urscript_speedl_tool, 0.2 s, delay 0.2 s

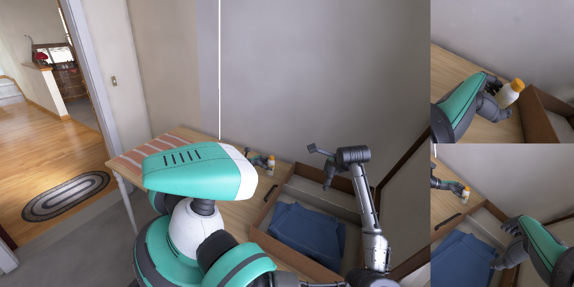R 408 501 595, -2 99 10, 46 -8 89, 78, tips 15 0 125, 22 93 126, 4 93 126, -13 94 122, -28 95 107. L 314 719 971, 90 34 -29, -30 -1 -95, 44, tips 15 -18 124, 21 -77 126, 4 -77 125, -12 -77 122, -28 -80 109. Base. Camera 785, -1 50 86, 100 1 0

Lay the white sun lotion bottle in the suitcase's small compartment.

speedl(in_tool([0.000, 0.000, 0.000, 0.00, 0.00, 0.00]), a=5) # right
rq_move(48) # right
set_thumb([0.000, 0.000, 0.000]) # right
set_index([0.000, 0.000, 0.000]) # right
set_middle([0.000, 0.000, 0.000]) # right
set_ring([0.000, 0.000, 0.000]) # right
set_little([0.000, 0.000, 0.000]) # right
speedl(in_tool([0.000, 0.000, 0.000, 0.00, 0.00, 0.00]), a=5) # left
rq_move(195) # left
set_thumb([0.005, -0.054, -0.011]) # left
set_index([0.000, 0.017, -0.007]) # left
set_middle([0.000, 0.004, -0.007]) # left
set_ring([0.000, 0.016, 0.000]) # left
set_little([0.000, 0.017, 0.000]) # left
set_base([0.000, 0.000, 0.00])
